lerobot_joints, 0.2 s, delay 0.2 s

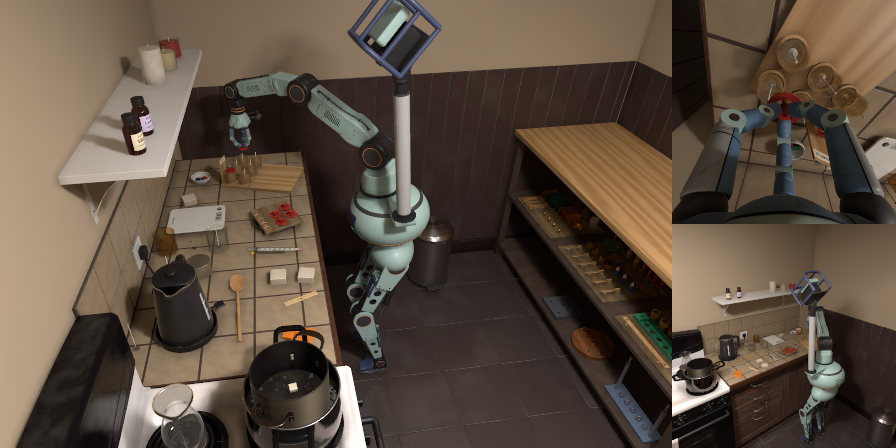R joints 35 49 53 3 74 -113, 541 -373 1050, 0 0 -100, 22 98 0, 9, tips 0 -12 146, 11 6 146, -11 6 146. Torso joints 315. Base. Camera 328 1704 2034, -8 -81 -57, -99 11 -2
{"j1.pos": 34.9, "j2.pos": 49.2, "j3.pos": 52.6, "j4.pos": 3.0, "j5.pos": 74.5, "j6.pos": -113.0, "grip.pos": 6, "thumb_x.pos": 0.0, "thumb_y.pos": -11.9, "thumb_z.pos": 146.2, "index_x.pos": 11.4, "index_y.pos": 6.4, "index_z.pos": 146.0, "middle_x.pos": -10.8, "middle_y.pos": 6.1, "middle_z.pos": 146.0, "t1.pos": 315.3, "forward.pos": 0.0, "left.pos": 0.0, "turn_left.pos": 0.0}

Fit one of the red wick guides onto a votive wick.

{"j1.pos": 35.9, "j2.pos": 53.8, "j3.pos": 45.0, "j4.pos": 2.9, "j5.pos": 77.1, "j6.pos": -113.9, "grip.pos": 0, "thumb_x.pos": 0.0, "thumb_y.pos": -1.3, "thumb_z.pos": 140.8, "index_x.pos": -2.0, "index_y.pos": -1.4, "index_z.pos": 138.5, "middle_x.pos": 1.9, "middle_y.pos": -0.4, "middle_z.pos": 139.0, "t1.pos": 315.3, "forward.pos": 0.0, "left.pos": 0.0, "turn_left.pos": 0.0}
